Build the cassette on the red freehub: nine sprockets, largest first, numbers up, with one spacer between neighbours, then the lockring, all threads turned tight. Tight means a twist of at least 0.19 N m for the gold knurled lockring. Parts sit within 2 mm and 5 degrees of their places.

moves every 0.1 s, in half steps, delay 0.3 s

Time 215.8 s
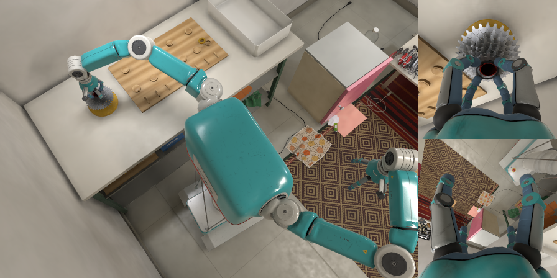C569 R640764314500600501453499588126t500427623i572500623m500572623r428500623e624723245 L362805432500600502432501427038t500525624i525500623m500474623r474500623e433737441

hold
hold
Lt500499500i499499500m500502500r502499500
Lt500499500i500500501m500501500r501500500
Lt500502500i502500500m500498500r498500500
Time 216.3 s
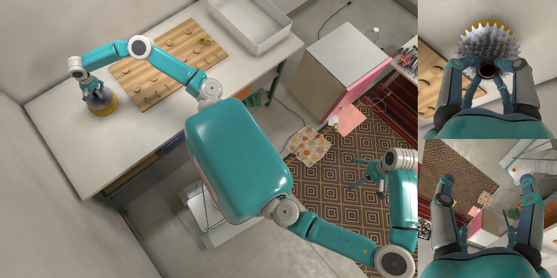C569 R640764314500600501453499588126t500427623i572500623m500572623r428500623e624723245 L362806432500600502432501427038t500525624i525500623m500474623r474500623e433738441

Lt500503500i503500500m500497500r497500500
Lt500504500i504500500m500496500r496500500
Lt500504500i503500500r496500500
hold
Lt500502500i501500500
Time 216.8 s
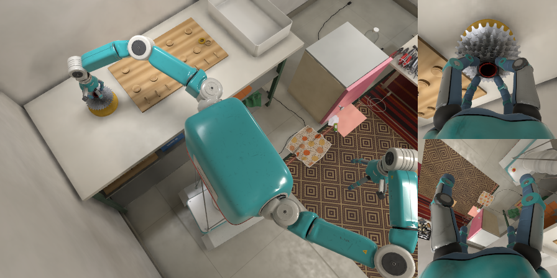C569 R640764314500600501453499588126t500427623i572500623m500572623r428500623e624723245 L362806432500600502432501427044t500528624i528500623m500471623r471500624e433738441

Li501500500m500499500
Li501500500
hold
Lt500500499i501500500
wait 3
L502484501t500507500i507500500m500493500r493500500
L507470504
L526472515
